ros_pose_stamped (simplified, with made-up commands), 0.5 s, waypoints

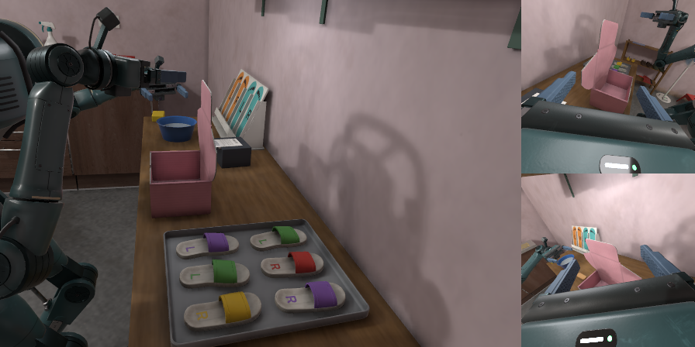R 431 -105 390, 69 71 -13, 72 -70 0, 110. L 447 343 241, 34 -94 -10, -94 -34 -2, 110. Base. Camera 453 -868 517, 24 88 -41, 97 -23 8
right_pose: {position: {x: 0.4305, y: -0.1055, z: 0.3903}, orientation: {x: -0.692, y: -0.293, z: -0.608, w: 0.256}}
right_gripper: {position: 0.1100}
left_pose: {position: {x: 0.4471, y: 0.3428, z: 0.2414}, orientation: {x: 0.602, y: -0.433, z: 0.555, w: 0.378}}
left_gripper: {position: 0.1100}
base: {forward: 0.0000, left: 0.0000, turn_left: 0.000}

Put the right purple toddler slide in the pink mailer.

right_pose: {position: {x: 0.4302, y: -0.1052, z: 0.3906}, orientation: {x: -0.692, y: -0.293, z: -0.608, w: 0.256}}
left_pose: {position: {x: 0.4469, y: 0.3430, z: 0.2416}, orientation: {x: 0.602, y: -0.433, z: 0.555, w: 0.378}}
base: {forward: 0.0262, left: -0.0268, turn_left: 0.033}
